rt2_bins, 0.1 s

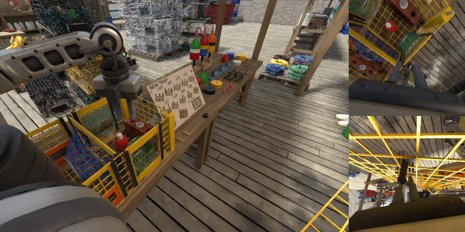R 336 -362 1077, 37 62 -69, -92 34 -19, 11. L 290 400 1070, 0 0 -100, 50 -87 0, 32. Base. Head 40 38. Camera 106 55 1350, 60 51 -62, 64 -77 0

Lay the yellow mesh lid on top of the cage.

0 128 128 128 128 128 128 254 128 128 128 128 128 128 180 130 128 131 128 128
